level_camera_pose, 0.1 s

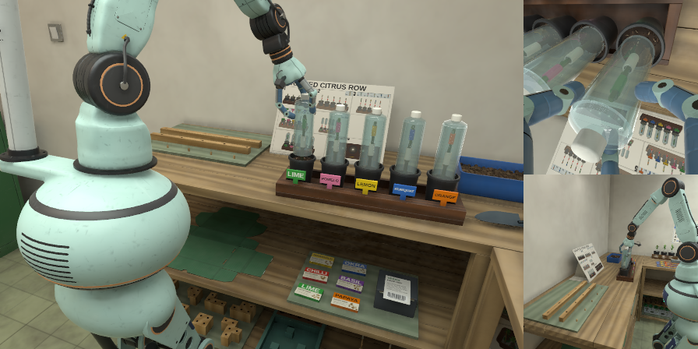R 123 230 1032, 42 90 9, -61 21 77, 55, tips 0 -36 146, 30 17 146, -32 17 146. Base. Camera 474, 1 39 92, 100 -2 0
R531557508542590509439521577055t500500500i500500500m500500500 B500500500

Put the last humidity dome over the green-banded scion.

R531559508542590509440521577040t500509498i495497499m509490496
